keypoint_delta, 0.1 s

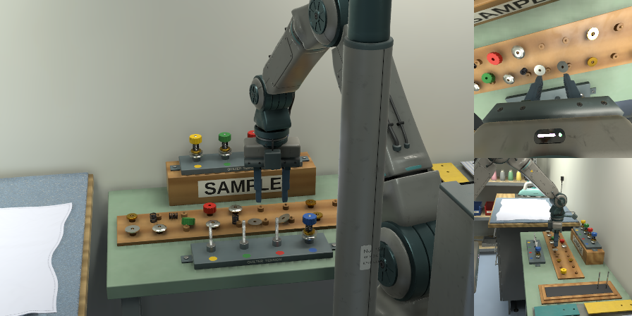R 60 717 1457, 0 100 -1, 100 0 0, 42. Base. Camera 791, -1 40 92, 100 2 0

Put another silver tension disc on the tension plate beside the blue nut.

R460511525498500497498501506 B500500500
